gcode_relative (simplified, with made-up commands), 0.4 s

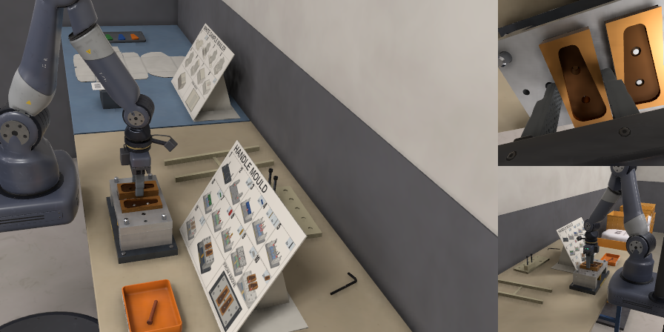R 328 -55 117, -3 6 -100, 0 -100 -6, 46. Base. Camera 159 -1294 899, 32 81 -49, 94 -32 7

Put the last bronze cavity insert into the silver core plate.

G91 G1 X-0.3 Y1.8 Z-4.0 A-2.9 B-1.8 C0.1 S35.9
